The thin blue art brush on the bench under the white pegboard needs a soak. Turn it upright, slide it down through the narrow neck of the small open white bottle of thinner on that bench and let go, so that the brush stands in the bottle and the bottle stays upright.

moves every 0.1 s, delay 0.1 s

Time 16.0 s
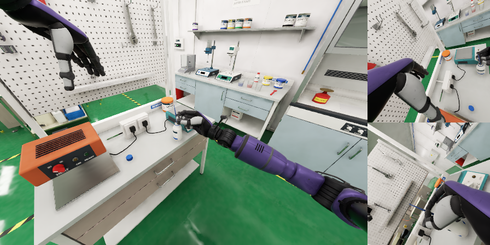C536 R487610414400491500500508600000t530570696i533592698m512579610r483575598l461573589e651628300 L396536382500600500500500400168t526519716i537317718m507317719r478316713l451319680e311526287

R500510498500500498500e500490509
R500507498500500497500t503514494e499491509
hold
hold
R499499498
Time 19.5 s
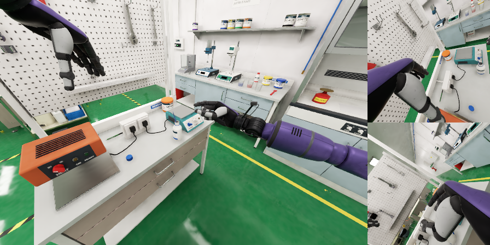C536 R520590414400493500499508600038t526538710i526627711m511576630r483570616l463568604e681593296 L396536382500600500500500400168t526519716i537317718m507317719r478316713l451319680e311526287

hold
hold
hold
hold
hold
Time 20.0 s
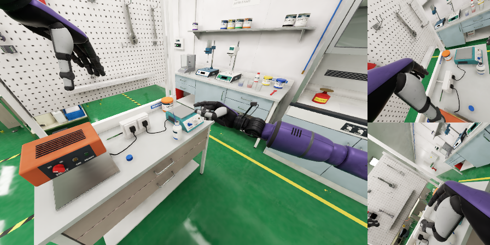C536 R520591414400493500499508600038t526538710i526627711m511576630r483570616l463568604e681594296 L396536382500600500500500400168t526519716i537317718m507317719r478316713l451319680e311526287

hold
hold
hold
hold
hold
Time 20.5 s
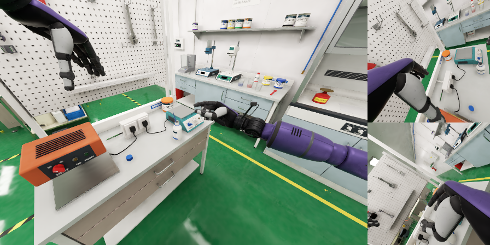C536 R520591414400493500499508600038t526538710i526627711m511576630r483570616l463568604e681594296 L396536382500600500500500400168t526519716i537317718m507317719r478316713l451319680e311526287

hold
hold
hold
hold
hold
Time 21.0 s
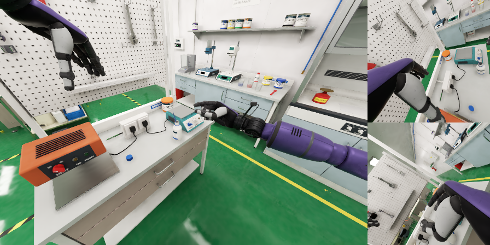C536 R520591414400493500499508600038t526538710i526627711m511576630r483570616l463568604e681594296 L396536382500600500500500400168t526519716i537317718m507317719r478316713l451319680e311526287

done
